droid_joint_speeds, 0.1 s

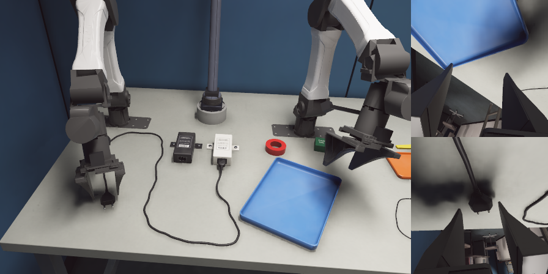R joints 10 9 119 26 84 -11, 414 -230 825, 42 17 -89, -38 93 0, 54. L joints -15 -4 114 53 73 7, 345 320 903, 35 -22 -91, -28 90 -32, 75. Camera 991 49 1404, -82 -6 -57, -8 100 1

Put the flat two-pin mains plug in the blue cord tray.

[0.01, 0.12, 0.02, -0.15, 0.00, 0.01, 0.28, 0.00, 0.00, 0.00, 0.00, 0.00, 0.00, 0.00]
